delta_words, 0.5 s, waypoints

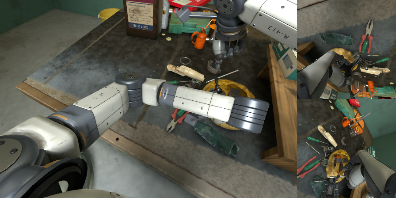R 223 288 347, 18 95 -25, 41 16 90, 0, tips 21 44 81, 17 48 125, 6 44 75, -10 40 66, -22 39 59. L 224 383 289, 10 29 95, -31 -90 30, 43, tips 15 -20 124, 21 -72 126, 4 -85 125, -12 -84 122, -27 -74 109. Camera 557, 0 80 60, 100 0 0

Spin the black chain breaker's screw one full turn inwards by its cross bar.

R right 22 down 19 near 33t501501500i500500500m500500500r500500501l500500500 L left 1 close 14t501464487i499524493m501512498r501506500l500500500
